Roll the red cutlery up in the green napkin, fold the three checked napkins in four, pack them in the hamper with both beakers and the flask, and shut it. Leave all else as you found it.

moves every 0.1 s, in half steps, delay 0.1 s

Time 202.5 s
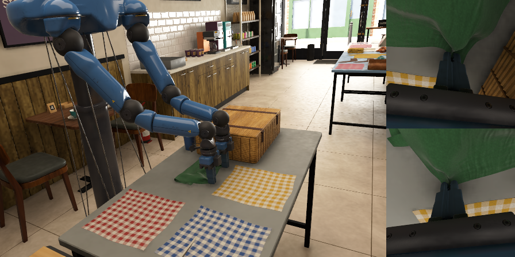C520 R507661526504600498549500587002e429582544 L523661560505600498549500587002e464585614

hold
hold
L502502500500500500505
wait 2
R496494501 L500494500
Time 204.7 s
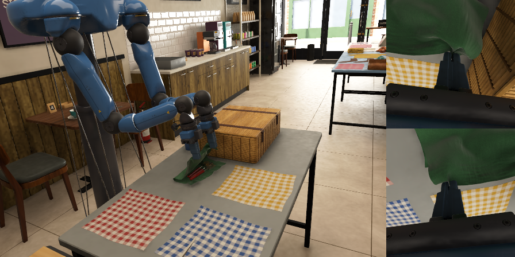C520 R492636534517598491549500587001e405596551 L511638567517598491549499587002e446597628

R468480518498500498500 L472482515499500496500
R468486518497500495500 L470488514499500496500
R465492519497500495500 L470494516497500495500
R465494521499500496500 L468496518
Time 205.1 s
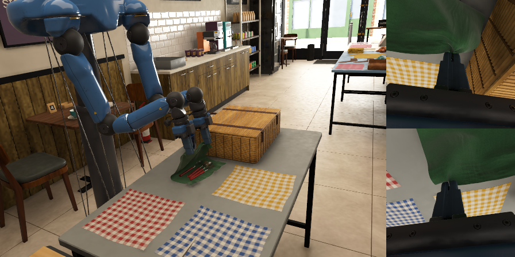C520 R485631538520597489549500587001e397599553 L505635570521597489549499587002e441599633

R465496521499500496500 L468496518498500498500
R463496519497500497500 L470496518497500495500
R463496519497500497500 L470496518497500495500
R465498519499500496500 L468500516
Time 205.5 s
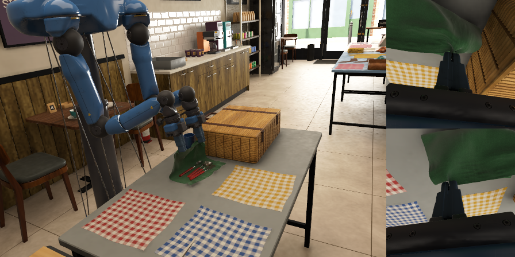C520 R477630543523596487549500587001e388601555 L498634574524596487548500587002e434601640

R465502519499500496500 L468504516498500498500
R465510519 L470508516
R467516520 L472514517498500498500
R470520518 L472518517
